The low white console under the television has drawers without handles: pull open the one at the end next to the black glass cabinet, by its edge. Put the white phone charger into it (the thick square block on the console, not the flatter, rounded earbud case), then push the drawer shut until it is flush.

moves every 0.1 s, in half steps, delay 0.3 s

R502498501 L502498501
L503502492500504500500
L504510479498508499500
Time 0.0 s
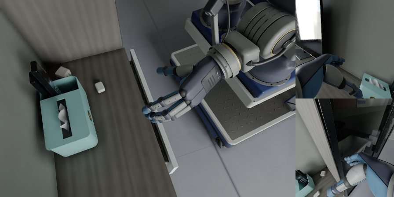C562 R480559405457565438429519568080t513490603i518589604m503590605r489590602e598508408 L503578297418554516526510596080t513510603i518411604m503411605r489410602e598503350

L508524460498514499500
L514538443498524499500
L522552438498530496500
L533566443499532494500
L543576456499534494500
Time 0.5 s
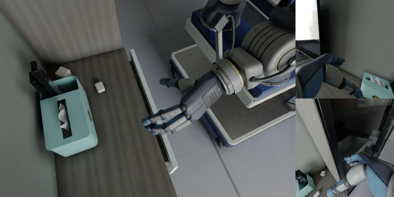C562 R480559405457565438429519568080t513490603i518589604m503590605r489590602e598508408 L504582291420555523534511593080t513510603i518411604m503411605r489410602e594504346

L551582470498532496500
L557584481498530496500
L556584490498528496500
L553586495497528498500
L549590497498526499500
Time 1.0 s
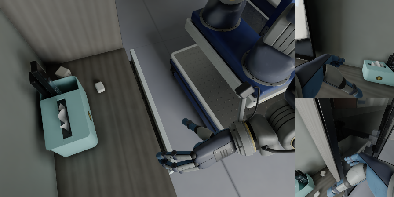C562 R480559405457565438429519568080t513490603i518589604m503590605r489590602e598508408 L516603279432559545561510579080t513510603i518411604m503411605r489410602e577511323

L541594495499524497500
L532596494498524496500
L523598493498524496500
L516600493498524496500
L510598492498522496500
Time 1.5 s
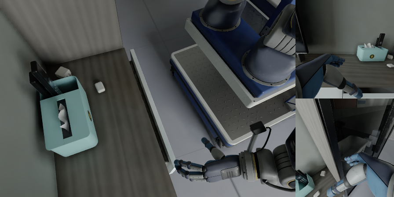C562 R480559405457565438429519568080t513490603i518589604m503590605r489590602e598508408 L530631278449562560580510559080t513510603i518411604m503411605r489410602e568533294

L503594492499518497500
L500578493498514499500e479576466
L499552494498510499500
L499528497498506499500
L501510498
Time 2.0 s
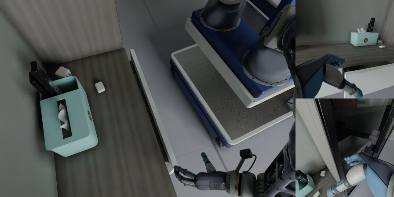C562 R480559405457565438429519568080t513490603i518589604m503590605r489590602e598508408 L533656276462563568590508543080t513510603i518411604m503411605r489410602e564553280

hold
hold
hold
hold
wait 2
L501496503
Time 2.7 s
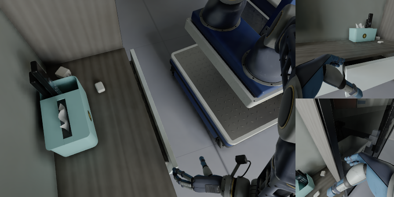C562 R480559405457565438429519568080t513490603i518589604m503590605r489590602e598507408 L533661275465564568591508540080t513510603i518411604m503411605r489410602e562560277

hold
L500498500
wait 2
L497500501
L493502503
L489508507
L486512510
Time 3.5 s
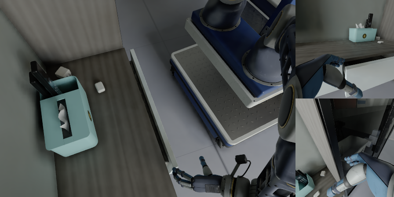C562 R480559405457565438429519568080t513490603i518589604m503590605r489590602e598507408 L532661275465564568591508540080t513510603i518411604m503411605r489410602e561560278

L488516516
L490520524
L495522527
L498520527
L507514523
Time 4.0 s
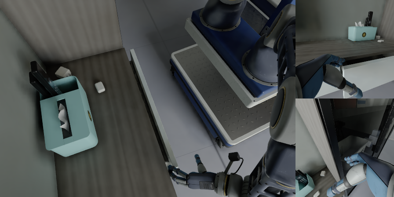C562 R480559405457565438429519568080t513490603i518589604m503590605r489590602e598507408 L529666279465564568591508540080t513510603i518411604m503411605r489410602e559563278

L518508520
L535504519
L553502521
L570502524i499505502
L581502529i499506502r500503501
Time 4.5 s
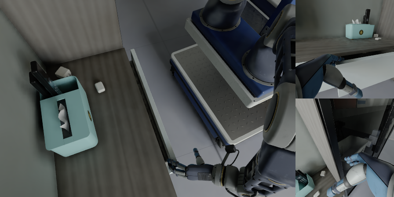C562 R480559405457565438429519568080t513490603i518589604m503590605r489590602e598507408 L531669284464564568591509540080t513510603i518407603m503410605r489408602e559566277

L589502531
L593500532i498507503e538514481
L592500531m500502500r501503501
L584500531i498508503
L570502527m500501500
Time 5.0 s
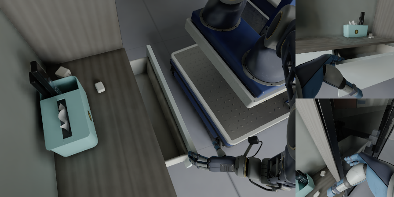C562 R480559405457565438429519568080t513490603i518589604m503590605r489590602e598508408 L553669292464564568591509540080t513510603i519408603m503410605r489409602e569567271

L554502519i498507502m500499500
L538502514
L529502511i497506502
Lr499500500
hold
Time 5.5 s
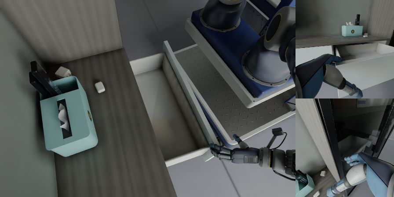C562 R480559405457565438429519568080t513490603i518589604m503590605r489590602e598508408 L569669297464564568591509540080t513510603i519412604m503410605r490411602e579570267

L503502502r500499500
hold
L503500502t500496501i498503501m500504500r500503500
L501494498t500490503i499506502m500503501r500506500
L500482493t500477504i499513503m500507501
L495460490501500498500t499500500i500503501m500502500r500501500
L488442488t500506499
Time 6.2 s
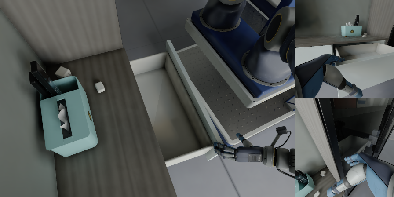C562 R480559405457565438429519568080t513490603i518589604m503590605r489590602e598508408 L571669298464564568591509540080t513509604i518411604m503412605r489412602e580571267

L471440494500498500500
L450444502500496500500m500499500e465440537
L426456509500496500500e451450541
L410470513500494500500
L401478516500492500500
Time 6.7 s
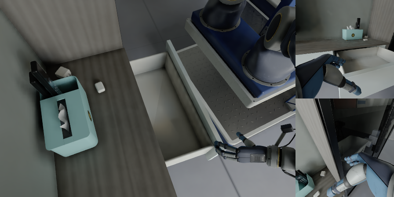C562 R480559405457565438429519568080t513490603i518589604m503590605r489590602e598508407 L564655296464564568591508541078t512506605i518415606m504415605r489414602e575555274

L397478519499492502500
L396480520497492501500
L399482522498492499500
L400484528500492500500e451478552
L400486532499492502500e450482554
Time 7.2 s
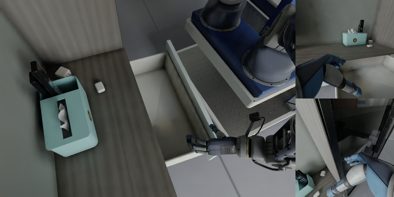C562 R480559405457565438429519568080t513490603i518589604m503590605r489590602e598507408 L540649299460564565588508546079t512507604i518415606m504414605r489414602e564547284

L402488541497492501500
L408490546497492501500
L412492554500492500500
L414494562500490500500
L423496572497490501500
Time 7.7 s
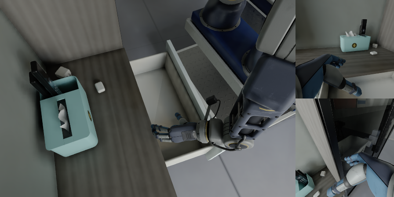C562 R480559405457565438429519568080t513490603i518589604m503590605r489590602e598508408 L509646310455565561585508553079t512507604i518415606m504414605r489414602e548540302

L430498579497492501500e455498569
L437498583500492500500e458500573
L444498587500490500500
L449500593497490501500
L453500595497490501500
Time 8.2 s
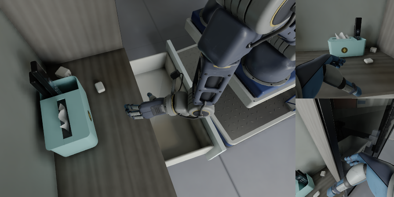C562 R480559405457565438429519568080t513490603i518589604m503590605r489590602e598508408 L490645327451566558581508559079t512507604i518415606m504414605r489414602e539538315

L453498595498490499500
L451496594498490499500
L444496590499490502500
L436496580499488502500
L423494563498488499500
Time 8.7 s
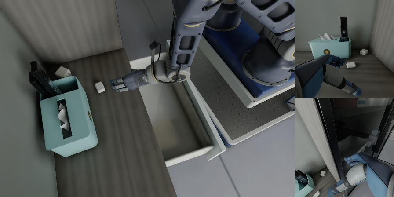C562 R480559405457565438429519568080t513490603i518589604m503590605r489590602e598508408 L474645356446567552574509566079t512507604i518415606m504414605r489414602e530539340

L413492545498488499500
L405492524497488501500
L400492506497488501500
L404492492500490500500e482530522
L411492485500492500500
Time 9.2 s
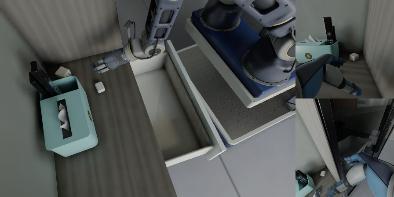C562 R480559405457565438429519568080t513490603i518589604m503590605r489590602e598508408 L451644371441567544567510574079t512507604i518415606m504414605r489414602e526543355

L434494485
L459496491499496502500
L481498493
L495498497
hold
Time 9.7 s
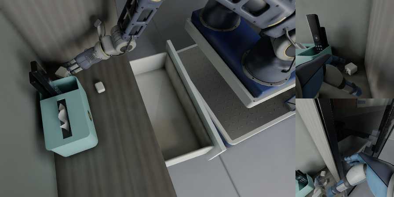C562 R480559405457565438429519568080t513490603i518589604m503590605r489590602e598508408 L431643368439568540562510578079t512507604i518415606m504414605r489414602e522549358

hold
L488500497t500495500i500503500m500504500r500504500
L471502494500498500500i500509500
L451508488t500495500i500503500m500504500r500504500
L437512487500498500500t500496500i500502500m500505500r500504500
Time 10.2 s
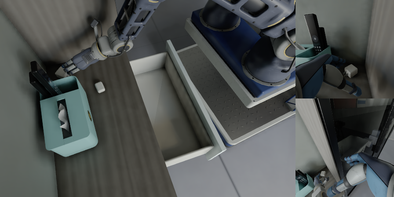C562 R480559405457565438429519568080t513490603i518589604m503590605r489590602e598508408 L428643368438567540561510578077t513505605i518416606m504415605r489415602e521551358

L446518488t500496500i500502500r500504500
L463524491500498500500i500501500m500501500r500504500
L481532493t500485500i500507500m500503500
L493536496t500496500i500500499m500501500
L498528496t500488500i500506500m500505500
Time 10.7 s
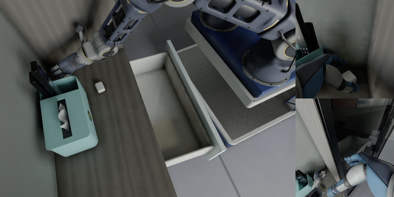C562 R480559405457565438429519568080t513490603i518589604m503590605r489590602e598508408 L415648364437568538560510580064t513498605i517422606m504422605r490422602e516562359

L499516497t500507500i500498500m500501500
L501506498
hold
L502498501m500499500
hold
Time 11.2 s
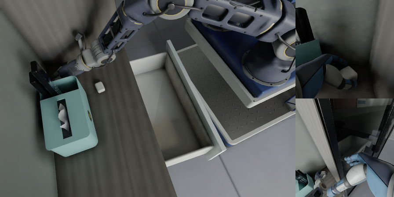C562 R480559405457565438429519568080t513490603i518589604m503590605r489590602e598508408 L414655363437568538559510580057t513494605i517425606m504424605r490423602e514568358

Lt500497500i500503500m500505500r500504500
hold
Lm500505500r500504500
Lt500497500i500503500m500505500r500505500
Lt500497500m500505500r500505500
Li500503500m500505500r500505500
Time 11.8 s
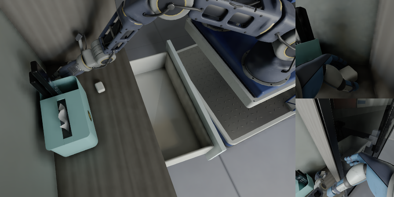C562 R480559405457565438429519568080t513490603i518589604m503590605r489590602e598508408 L414655364437568538559510580056t513495605i517426606m504427605r490426602e514568358

Lt500497500i500503500m500505500r500505500
Lt500497500i500503500m500505500r500505500
Lt500497500i500504500m500505500r500505500
Lt500496500i500504500m500506500r500505500
Lt500501500i500505500m500501500r500505500
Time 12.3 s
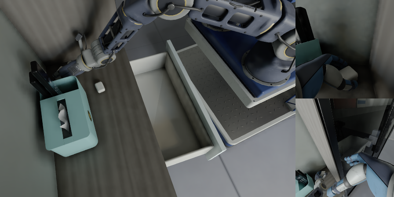C562 R480559405457565438429519568080t513490603i518589604m503590605r489590602e598508408 L414655364437568538559510580045t513491605i517431606m504436606r490434602e514568358

Li500505500r500506500
Li500506499r500506500
Lt500497499i500503499m500502499r500503500
Lt500488499i500505499m500504499
Lt501479497i500508498m500506498r500501499
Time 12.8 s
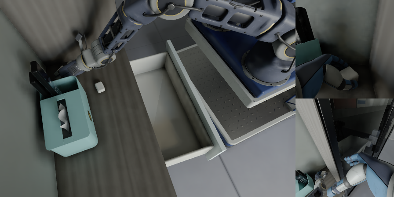C562 R480559405457565438429519568080t513490603i518589604m503590605r489590602e598508408 L414655364437568538559510580042t513492605i517437606m504438606r490443602e514568358

Lt501478496i500510498m500506498r500502499
L502488501t501478496i500512498m500508498r500504499
L506474501
L516462508500502500500
L529458513500506500500
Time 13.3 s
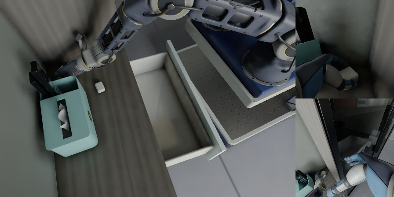C562 R480559405457565438429519568080t513490603i518589604m503590605r489590602e598508408 L414655364437568538559510580038t513489604i517437605m504440605r489443602e514568358

L552468523500512500500
L574482532500516500500
L587492538499520502500
L593498536500524500500
L599498530500526500500
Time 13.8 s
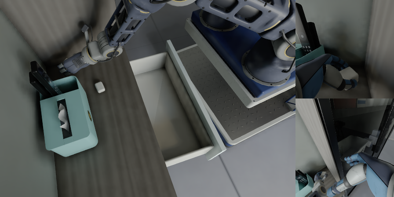C562 R480559405457565438429519568080t513490603i518589604m503590605r489590602e598508408 L423647368440568542564510576038t513490604i518438605m503440605r489443602e518557357

L601498520500528500500
L601500508500530500500
L601500497500532500500
L598498483500532500500
L596500470500532500500
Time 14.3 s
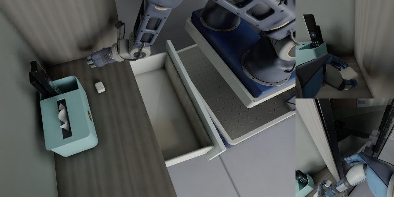C562 R480559405457565438429519568080t513490603i518589604m503590605r489590602e598508408 L453646376453568556582511556038t513490604i518438605m503440605r489443602e524545347

L595502460501534498500
L592504454501534498500e524494430
L590504450500534500500
L589504447500534500500t499479497
L587506446500534500500
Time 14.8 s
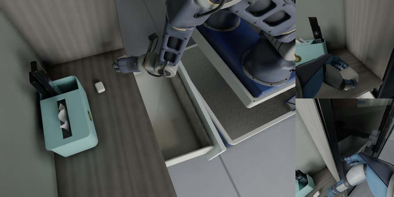C562 R480559405457565438429519568080t513490603i518589604m503590605r489590602e598508408 L477647369470568567594510531038t513490604i518438605m503440605r489443602e529542333

L586508445500532500500
L584508444500532500500e527506444
L578508447500532500500e524506454
L560506457500524500500
L539504470500516500500
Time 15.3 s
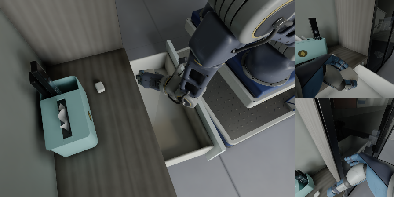C562 R480559405457565438429519568080t513490603i518589604m503590605r489590602e598508408 L505649353494568573599511498038t512490605i518438605m503441605r489443602e539542311

L520502487
L507500497500504500500
hold
Lt501478496
L499500502
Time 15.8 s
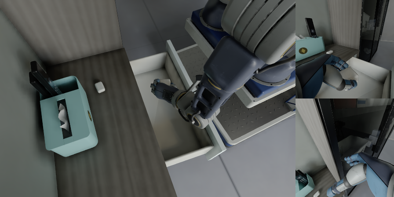C562 R480559405457565438429519568080t513490603i518589604m503590605r489590602e598508408 L514650346504568573598511485038t512490605i518438605m503441605r489443602e542543305

L498512503
L495530504
L491556506
L488576509
L486588510
L486592510
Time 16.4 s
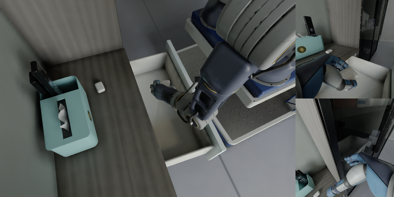C562 R480559405457565438429519568080t513490603i518589604m503590605r489590602e598508408 L513655347504568573598511484038t512490605i518438605m503441605r489443602e538550303

L486594510e464596497
L486590510
L488582509
L490570508
L495552504
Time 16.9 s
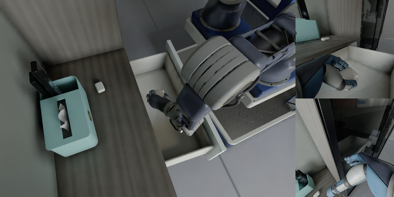C562 R480559405457565438429519568080t513490603i518589604m503590605r489590602e598508408 L510678349505568574598511484038t512490605i518438605m503441605r489443602e530571300

L497536501
L500522500
L500512500
L500504500
hold
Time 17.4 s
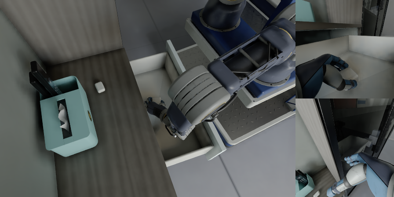C562 R480559405457565438429519568080t513490603i518589604m503590605r489590602e599508407 L508697351504568574598511484038t512490605i518438605m503441605r489443602e526590300

hold
Lt500489499i499506499m500504499r500502499
Lt500501500i500501500m500501500r500501500
Lt500502500i500498500m500498500r500498500
Lt500503500i500496500m500495500r500495500
Lt500507500i500489500m500486500r500485500
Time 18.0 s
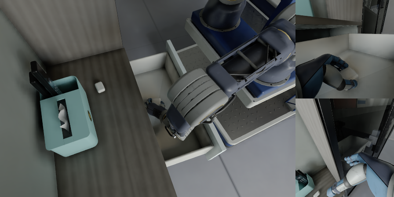C562 R480559405457565438429519568080t513490603i518589604m503590605r489590602e598508407 L508698351504568573598511484039t513491605i517438605m503440605r489443602e526591300

Lt499506500m500488500r500485500
Lt499500500i500494500m500493500
hold
L500492500
L500478500t500498500
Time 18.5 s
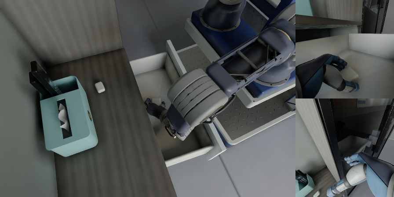C562 R480559405457565438429519568080t513490603i518589604m503590605r489590602e598508407 L508698351504568573598511484058t513498605i518427606m503428605r489428602e526591300

L503456499
L507432497
L510412495
L512400491e519400507
L516394489e528394512
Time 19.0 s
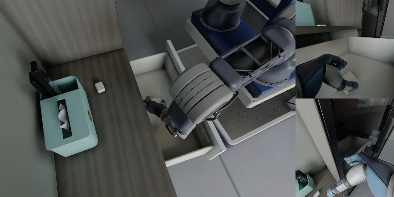C562 R480559405457565438429519568080t513490603i518589604m503590605r489590602e599508408 L508689351504568573598511485054t512494605i517427606m503428605r489427602e527582300

L519394488e535392515
L523400486500498500500
L530410481500496500500
L546434472501492498500
L566464461503488499500
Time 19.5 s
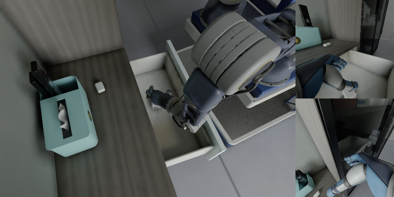C562 R480559405457565438429519568080t513490603i518589604m503590605r489590602e598508408 L513661347504568573598511485054t512494605i517427606m503428605r489427602e536553303

L582486454502484501500
L591500448500482500500
L595506446500480500500
L596508447502480501500
L596508447502480501500
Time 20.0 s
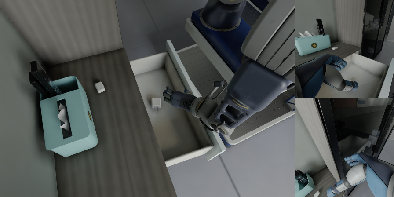C562 R480559405457565438429519568080t513490603i518589604m503590605r489590602e598508408 L531652336494568573599510498054t512494605i517427606m503428605r489427602e551545294

L595506446500480500500e568522448
L595506446500480500500
L596508447500480500500
L595508446500480500500
L591510448501480498500
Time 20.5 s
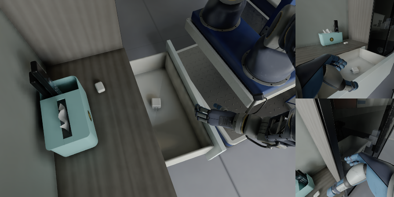C562 R480559405457565438429519568080t513490603i518589604m503590605r489590602e598508408 L555653322481567571598511516054t512494605i517427606m503428605r489427602e566550281

L578522457501478498500
L557540469500476500500
L534558483500476500500
L515570495500474500500
L504564500500476500500
